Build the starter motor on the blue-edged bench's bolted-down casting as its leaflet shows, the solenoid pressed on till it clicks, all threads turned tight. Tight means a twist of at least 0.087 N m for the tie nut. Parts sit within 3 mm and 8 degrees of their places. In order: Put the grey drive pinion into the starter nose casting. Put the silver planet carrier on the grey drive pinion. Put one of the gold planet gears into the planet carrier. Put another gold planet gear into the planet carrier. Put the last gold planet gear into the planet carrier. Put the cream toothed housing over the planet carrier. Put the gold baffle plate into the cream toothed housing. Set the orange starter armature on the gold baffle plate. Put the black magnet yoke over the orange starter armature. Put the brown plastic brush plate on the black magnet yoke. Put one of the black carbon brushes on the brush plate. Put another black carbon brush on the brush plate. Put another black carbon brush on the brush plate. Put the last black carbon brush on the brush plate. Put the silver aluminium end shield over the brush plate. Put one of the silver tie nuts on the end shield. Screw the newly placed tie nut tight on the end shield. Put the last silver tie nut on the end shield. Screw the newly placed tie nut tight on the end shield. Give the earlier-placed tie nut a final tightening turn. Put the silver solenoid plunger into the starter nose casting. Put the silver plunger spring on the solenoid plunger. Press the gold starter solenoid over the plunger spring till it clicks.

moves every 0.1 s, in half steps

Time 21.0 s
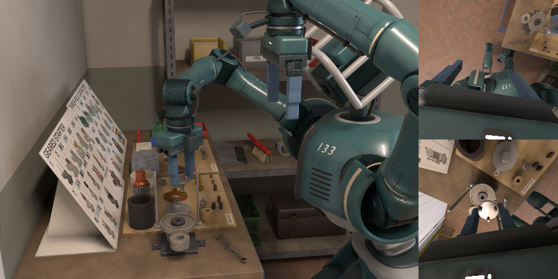C517 R482613514501600500565499576042e506554585 L532550457500600501484500599110e580531410

R484572480e482522478
R496558496
R500540500
R500524500
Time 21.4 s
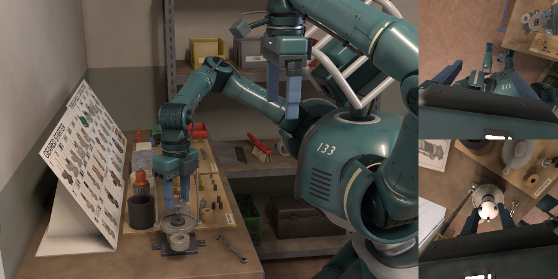C517 R480625511501600499565500576042e503558582 L532550457500600501484500599110e580531411

hold
hold
hold
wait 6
R500502500
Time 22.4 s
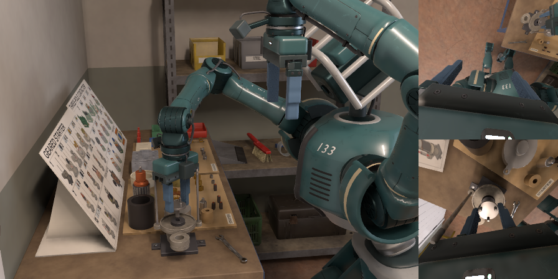C517 R480626511500600499565500576042e502559582 L532550457500600501484499599110e580531411

R502504500
R502506500
R500506500
R500506500
